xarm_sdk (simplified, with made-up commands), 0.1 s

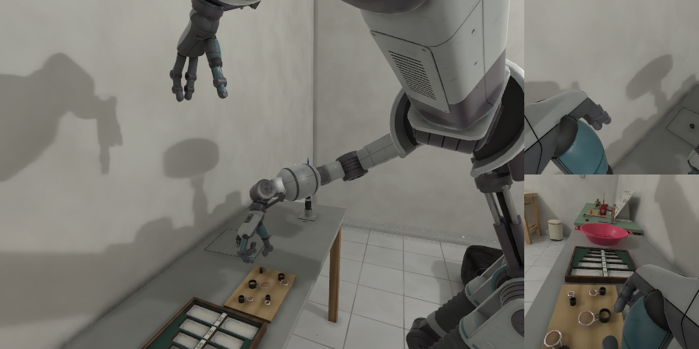R 549 252 77, -38 8 -92, 15 99 3, 24, tips 24 27 134, 25 89 135, 8 55 93. L 544 426 638, 0 0 -100, -100 0 0, 119, tips 21 14 152, 30 -130 154, 6 -130 154. Camera -7 860 622, 63 -73 -28, -77 -64 -5
right.set_servo_cartesian([549.3, 252.4, 77.4, 178.1, -22.6, 172.3])
right.set_gripper_position(173)
right.move_thumb(24.0, 27.3, 133.5)
right.move_index(25.0, 89.2, 134.8)
right.move_middle(8.1, 54.7, 92.7)
left.set_servo_cartesian([543.9, 425.6, 637.7, -180.0, 0.0, -90.0])
left.set_gripper_position(850)
left.move_thumb(21.4, 13.5, 151.9)
left.move_index(29.9, -129.6, 153.6)
left.move_middle(5.8, -130.1, 154.5)

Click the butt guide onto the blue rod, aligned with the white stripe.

right.set_servo_cartesian([539.9, 266.6, 60.4, 177.6, -22.6, 173.6])
right.set_gripper_position(172)
right.move_thumb(24.0, 28.0, 133.6)
right.move_index(25.0, 89.6, 135.1)
right.move_middle(8.1, 54.7, 92.6)
left.set_servo_cartesian([543.8, 425.4, 637.9, -180.0, -0.1, -90.0])
